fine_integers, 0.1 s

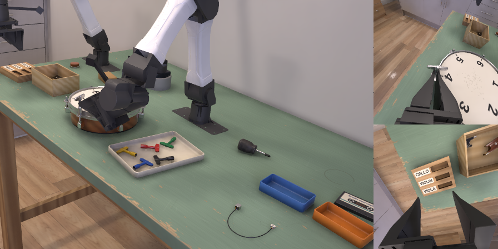R 397 -296 117, -3 0 -100, -1 100 0, 75. L 416 206 92, 29 -76 -58, -93 -36 0, 6. Camera 938 1169 568, -62 -65 -43, -75 65 10
39739,-29597,11709,131,-31141,59,7500,41554,20627,9246,19818,-13603,10211,557

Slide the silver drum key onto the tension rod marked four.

39741,-29590,11708,134,-31141,59,7500,41536,20622,8993,19826,-13609,10241,0
